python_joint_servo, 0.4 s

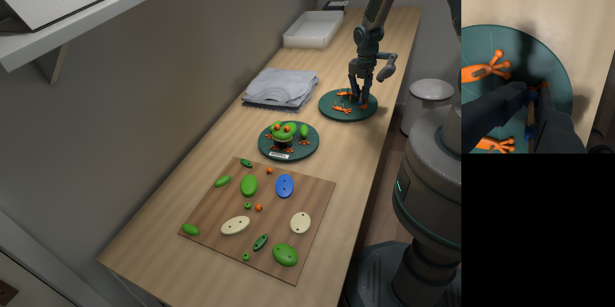R joints 59 47 109 -5 26 -126, 284 -433 42, -5 2 -100, -94 33 6, 17. Torso joints 268. Base. Camera 302 673 748, 38 -65 -66, -92 -35 -18
arm.servo_j([1.025, 0.827, 1.907, -0.079, 0.451, -2.191])
arm.gripper.move(0.017)
torso.move(0.268)
base.move(0.000, 0.000, 0.000)

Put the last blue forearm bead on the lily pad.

arm.servo_j([1.026, 0.829, 1.906, -0.079, 0.452, -2.191])
arm.gripper.move(0.032)
